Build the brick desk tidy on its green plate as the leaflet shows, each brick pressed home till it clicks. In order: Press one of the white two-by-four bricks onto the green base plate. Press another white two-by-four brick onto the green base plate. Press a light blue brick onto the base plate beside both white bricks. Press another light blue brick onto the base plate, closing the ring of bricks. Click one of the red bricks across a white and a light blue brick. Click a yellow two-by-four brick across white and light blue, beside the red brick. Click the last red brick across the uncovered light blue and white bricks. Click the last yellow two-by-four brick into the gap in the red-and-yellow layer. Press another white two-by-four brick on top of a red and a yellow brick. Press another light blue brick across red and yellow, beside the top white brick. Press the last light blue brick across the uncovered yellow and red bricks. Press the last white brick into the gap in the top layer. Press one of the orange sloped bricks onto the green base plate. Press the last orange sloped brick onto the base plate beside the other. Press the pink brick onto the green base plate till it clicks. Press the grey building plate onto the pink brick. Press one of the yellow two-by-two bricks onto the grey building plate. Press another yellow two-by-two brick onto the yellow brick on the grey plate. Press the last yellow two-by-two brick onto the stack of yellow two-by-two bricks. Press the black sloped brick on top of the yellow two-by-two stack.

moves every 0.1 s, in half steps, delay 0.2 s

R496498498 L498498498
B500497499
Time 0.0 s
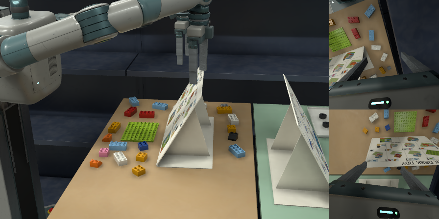C523 R519620592500600500529500596128e444565552 L511642709500600500529500596128e461605771

B501490498
L496496496 B502480496
B503469494
B503459491
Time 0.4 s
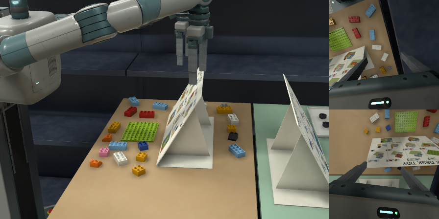C523 R519620590500600499530501596128e444565550 L511642707500600500530501596128e461605769

B504450489
B504443487
B505437486
B505433485
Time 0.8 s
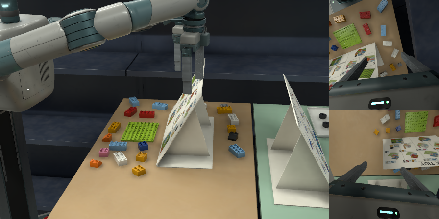C523 R513620567500600500532500595128e438565532 L509642684500600500532500595128e461605751

B506430485
B505428484
B505428484
B505430484
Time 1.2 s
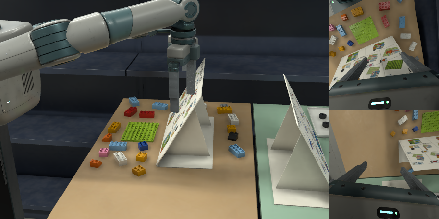C523 R503620533500600500536500593128e427565503 L504642651500600500536500593128e459605720

B506433485
B505438486
B504444488
B504452489
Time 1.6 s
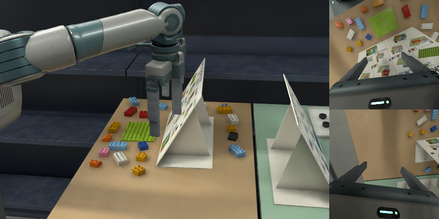C523 R493620502500600500540500592128e414565471 L498642620500600500540500592128e456605687

B504461491
B503471493
B501481496
B500491498
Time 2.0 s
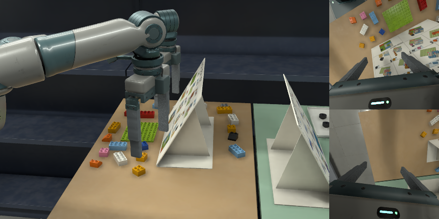C523 R484620477500600500543500590128e404565449 L493642595500600500543500590128e453605663

hold
hold
hold
hold
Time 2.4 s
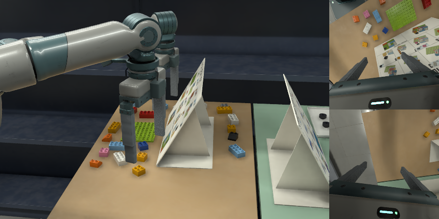C523 R481620472500600500543500590128e401565444 L491642589500600500543500590128e452605657

hold
hold
hold
hold
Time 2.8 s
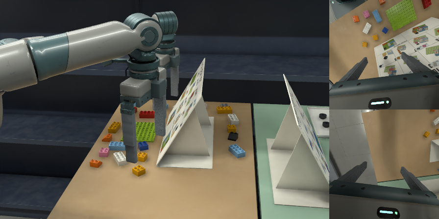C523 R482620472500600500543500590128e401565444 L492642589500600500543500590128e452605657

hold
hold
hold
L480510501500508500460e493498509
L460526502500516500460e483494523
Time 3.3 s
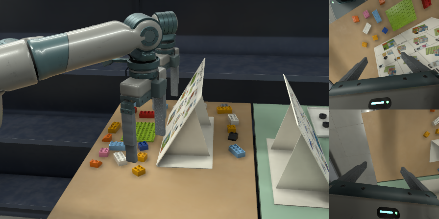C523 R482620472500600500543500590128e402565444 L492642589500600500543500590128e452605658

L431546501500526500460e473500535
L408560496500534500460
L391570489500540500460
L384576482500544500476
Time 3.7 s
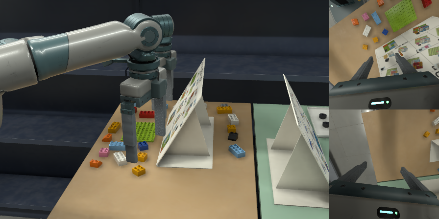C523 R482620472500600500543500590128e402565444 L487645589500600500549500587084e449604661

L383580478500546500500
L389586475498546500500
L399596476498546502500
L409606478498546502500
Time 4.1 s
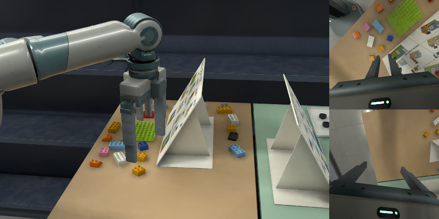C523 R481620472500600500543500590128e402565444 L471657588501600501567499574031e445608666

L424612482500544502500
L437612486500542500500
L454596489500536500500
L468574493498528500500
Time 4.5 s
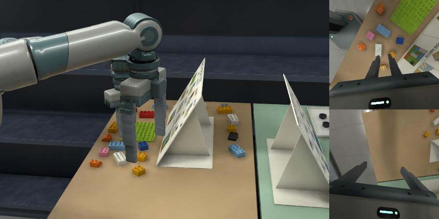C523 R482620472500600500543500590128e402565444 L456673585500600500583500555031e443613668

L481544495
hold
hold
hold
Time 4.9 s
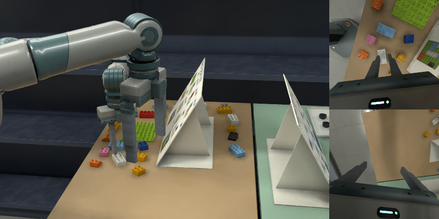C523 R482620472500600500543500590128e402565444 L451687584500600500591500541031e442619668

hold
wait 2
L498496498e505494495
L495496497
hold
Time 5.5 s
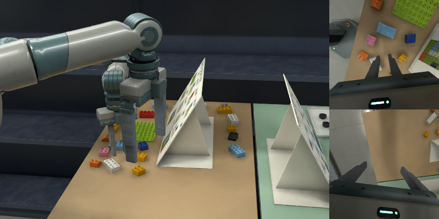C523 R482620472500600500543500590128e402565444 L450688584500600500592500540031e442619668

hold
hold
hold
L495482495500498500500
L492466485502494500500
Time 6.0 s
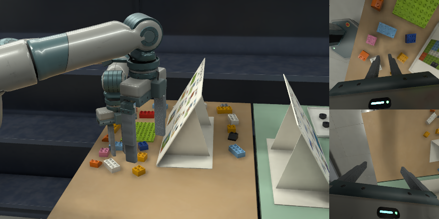C523 R482620472500600500543500590128e402565444 L450687583500600500592500540031e442618668

L480458465502488500500
L471462448502482500500
L467486443500480500500
L471510446500480500500
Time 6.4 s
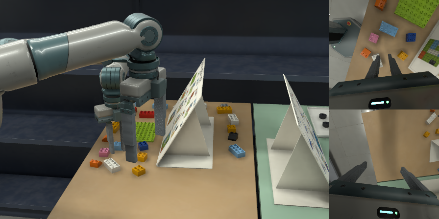C523 R482620472500600500543500590128e402565444 L449683580500600500590500543031e444618666

L478530463500482500500
L486536478500486500500
L492528491
hold
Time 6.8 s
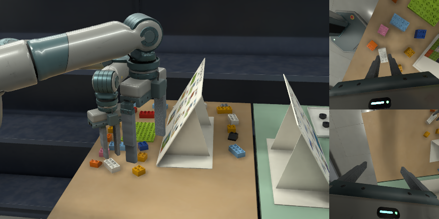C523 R482620472500600500543500590128e402565444 L445684573500600500585500552031e450621657

hold
hold
hold
L498506498500498500500
L498512498
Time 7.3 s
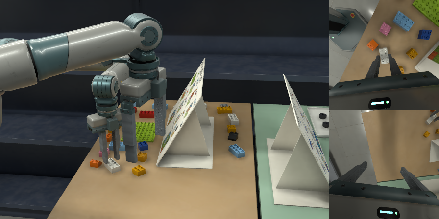C523 R482620472500600500543500590128e402565444 L444687572500600500584500554031e450623656

L498518498
L498516498
L498512498
hold
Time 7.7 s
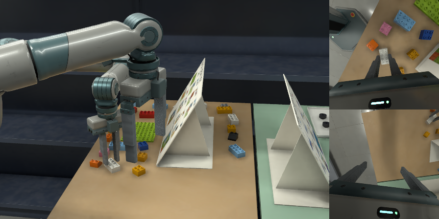C523 R482620472500600500543500590128e402565444 L444689572500600500583500555031e450624656

hold
hold
L498502500500500500469
hold
hold
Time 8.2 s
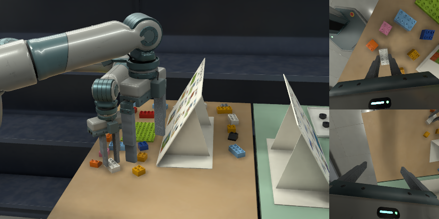C523 R481620472500600500543500590128e402565444 L444690572500600500583500555031e450625656

hold
L498498500
L498480500
L498458502
L503434518500492500500
L508424539500482500500
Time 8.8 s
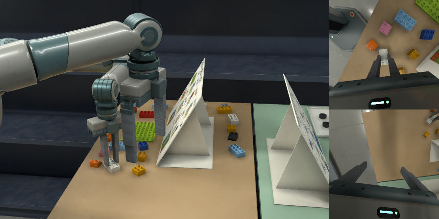C523 R482620472500600500543500590128e402565444 L444690572500600500583500555025e449625656

L518434572500470500500
L526452601500462500500
L532472623500458500500
L535486632500454500500
